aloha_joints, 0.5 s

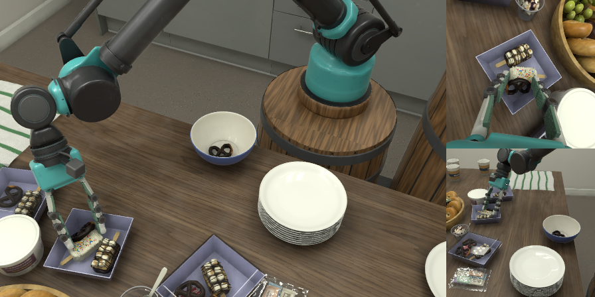R joints -54 45 127 31 89 -97, 536 634 35, -41 31 -86, 50 86 7, 51. Camera 103 937 759, 28 -62 -73, -91 -41 0
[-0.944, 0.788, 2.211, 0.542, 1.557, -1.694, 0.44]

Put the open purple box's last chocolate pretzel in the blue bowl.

[-0.937, 0.734, 2.158, 0.541, 1.561, -1.698, 0.43]
